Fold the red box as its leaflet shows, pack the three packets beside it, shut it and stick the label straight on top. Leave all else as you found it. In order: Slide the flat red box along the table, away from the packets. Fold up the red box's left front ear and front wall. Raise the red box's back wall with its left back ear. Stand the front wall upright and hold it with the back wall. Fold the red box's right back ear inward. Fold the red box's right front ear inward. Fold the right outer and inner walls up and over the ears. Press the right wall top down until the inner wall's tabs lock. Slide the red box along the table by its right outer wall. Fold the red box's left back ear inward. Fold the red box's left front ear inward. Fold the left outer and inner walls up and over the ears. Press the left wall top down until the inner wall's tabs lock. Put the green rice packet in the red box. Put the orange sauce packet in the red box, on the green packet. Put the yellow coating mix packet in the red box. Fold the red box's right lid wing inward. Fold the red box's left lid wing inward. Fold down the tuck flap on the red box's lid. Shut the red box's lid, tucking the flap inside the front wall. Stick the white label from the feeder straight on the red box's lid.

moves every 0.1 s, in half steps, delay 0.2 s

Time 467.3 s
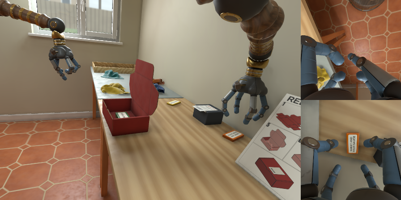C519 R610565428500600500515500599100t500440679i560500679m500560678r440500678e544470350 L380560498513599495440503420015t500500679i534500632m500466632r466500632e270465487

R497516503
R494546506
R492566507
R494568506502500499500
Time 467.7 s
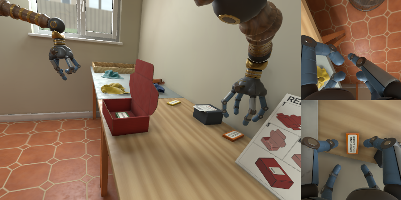C519 R610571428500600500515500599100t500440679i560500679m500560678r440500678e543473352 L380560498513599495440503420015t500500679i534500632m500466632r466500632e270465487

R494564502e489532531
R496556499
R496542499
R496530499
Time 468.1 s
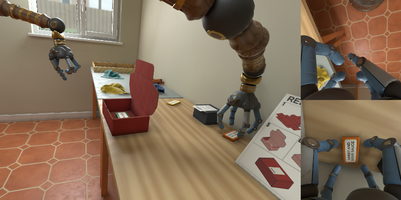C519 R609586430499600501515500599100t500440679i560500679m500560678r440500678e540480358 L380560498513599495440503420015t500500679i534500632m500466632r466500632e270465487

R497516499
hold
hold
hold
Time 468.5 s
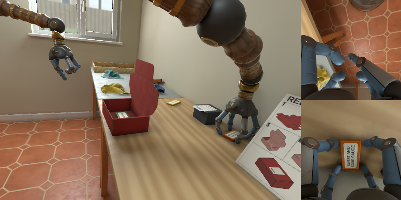C519 R609590429500600501515499599100t500440679i560500679m500560678r440500678e539483360 L380560498513599495440503420015t500500679i534500632m500466632r466500632e270465487

hold
R496496501
Ri500499500
R496496499
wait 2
